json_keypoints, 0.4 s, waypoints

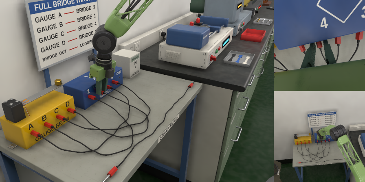R 1033 -70 47, 15 -8 -99, -47 -88 0, 25. Base. Camera 831 842 542, 5 -88 -47, -100 -5 0
{"arm": {"points": [1015.2, -60.1, 165.3, 1043.6, -49.9, 47.0, 1022.8, -89.4, 47.1]}, "base": [0.0, 0.0, 0.000]}

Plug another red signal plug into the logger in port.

{"arm": {"points": [967.0, -67.0, 189.8, 997.0, -62.4, 71.6, 969.1, -97.2, 71.6]}, "base": [0.1, 0.0, 0.000]}
